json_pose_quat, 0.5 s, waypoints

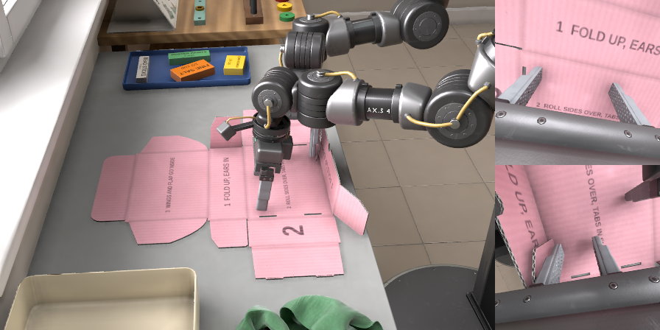R 421 -62 23, 7 23 -97, 100 -7 6, 43. L 515 41 16, 15 -1 -99, -8 -100 0, 100. Base. Camera 632 1035 775, -8 -81 -58, -99 11 -3
{"right": {"position": [0.421, -0.062, 0.023], "rotation": [0.060, -0.722, -0.681, -0.107], "gripper": 0.043}, "left": {"position": [0.515, 0.041, 0.016], "rotation": [0.003, 0.997, -0.040, 0.073], "gripper": 0.100}, "base": [0.000, 0.000, 0.000]}

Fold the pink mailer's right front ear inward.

{"right": {"position": [0.446, -0.064, 0.023], "rotation": [0.049, -0.724, -0.681, -0.101], "gripper": 0.044}, "left": {"position": [0.515, 0.043, 0.002], "rotation": [0.001, 0.997, -0.036, 0.072]}}
